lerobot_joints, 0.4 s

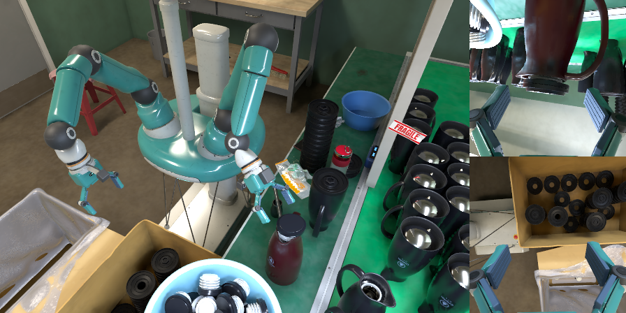R joints -26 44 76 -2 63 119, 525 48 267, -3 29 -96, 100 -3 -4, 96. L joints 27 -4 144 64 -48 -38, 327 512 265, 30 74 -60, -95 30 -10, 96. Torso joints 490. Camera 862 682 1011, -63 -36 -69, -49 87 -2
{"right_j1.pos": -25.8, "right_j2.pos": 43.6, "right_j3.pos": 75.6, "right_j4.pos": -2.2, "right_j5.pos": 63.4, "right_j6.pos": 119.2, "right_grip.pos": 100, "left_j1.pos": 27.1, "left_j2.pos": -3.9, "left_j3.pos": 144.4, "left_j4.pos": 64.1, "left_j5.pos": -47.9, "left_j6.pos": -37.8, "left_grip.pos": 100, "t1.pos": 489.7}

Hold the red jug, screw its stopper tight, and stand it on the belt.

{"right_j1.pos": -32.2, "right_j2.pos": 55.2, "right_j3.pos": 61.7, "right_j4.pos": -15.5, "right_j5.pos": 73.4, "right_j6.pos": 125.4, "right_grip.pos": 100, "left_j1.pos": 18.4, "left_j2.pos": 15.3, "left_j3.pos": 140.6, "left_j4.pos": 71.3, "left_j5.pos": -74.2, "left_j6.pos": -24.0, "left_grip.pos": 100, "t1.pos": 489.7}
